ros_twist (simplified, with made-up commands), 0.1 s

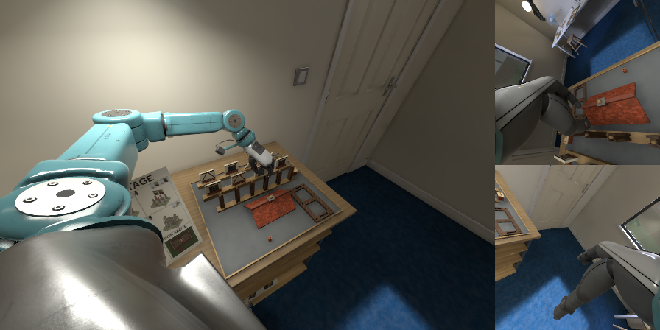R 429 -200 308, 0 0 -100, 100 0 0, 96, tips 15 -12 123, 21 106 124, 4 106 125. L 476 327 179, 20 5 -98, -24 97 0, 17, tips 15 -24 124, 15 -69 125, 6 -44 74. Base. Head 43 41. Camera 108 57 618, 55 51 -66, 68 -73 0

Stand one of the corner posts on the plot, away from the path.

right_twist: {linear: {x: 0.000, y: 0.000, z: 0.000}, angular: {x: 0.00, y: 0.00, z: 0.00}}
right_gripper: {position: 0.096}
right_thumb: {thumb_x: 0.000, thumb_y: 0.000, thumb_z: 0.000}
right_index: {index_x: 0.000, index_y: 0.000, index_z: 0.000}
right_middle: {middle_x: 0.000, middle_y: 0.000, middle_z: 0.000}
left_twist: {linear: {x: -0.007, y: 0.050, z: -0.038}, angular: {x: -0.02, y: 0.01, z: -0.69}}
left_gripper: {position: 0.017}
left_thumb: {thumb_x: 0.000, thumb_y: 0.000, thumb_z: 0.000}
left_index: {index_x: 0.000, index_y: 0.000, index_z: 0.000}
left_middle: {middle_x: 0.000, middle_y: 0.000, middle_z: 0.000}
cmd_vel: {linear: {x: 0.000, y: 0.000}, angular: {z: 0.00}}
head: {pan: 0.00, tilt: 0.00}
